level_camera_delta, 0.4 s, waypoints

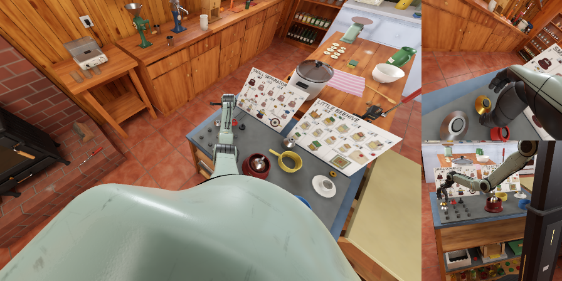R 109 779 721, 0 100 0, 24 0 97, 69, tips 19 12 149, 31 100 150, 8 100 150, -13 48 79. Base. Camera 852, 0 85 52, 100 0 0

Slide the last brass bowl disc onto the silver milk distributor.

R502539501500500500494t500504500i500497500m500497500r500501500 B500500500
